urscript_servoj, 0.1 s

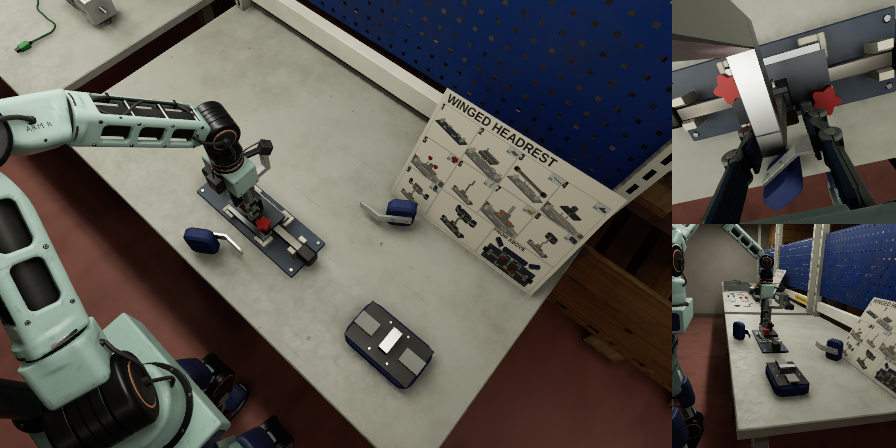R joints -73 48 -56 112 53 51 167, 419 229 953, -1 0 -100, 1 -100 0, 42. Torso joints 437. Base. Camera 210 -247 1830, 33 30 -90, 68 -73 0
servoj([-1.2805, 0.8405, -0.9849, 1.9552, 0.9271, 0.8949, 2.9232])
rq_move(177)
set_torso([0.437])
set_base([0.000, 0.000, 0.0000])

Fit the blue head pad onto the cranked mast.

servoj([-1.2859, 0.8327, -0.9933, 1.9548, 0.9177, 0.9021, 2.9289])
set_base([0.000, 0.000, 0.0001])
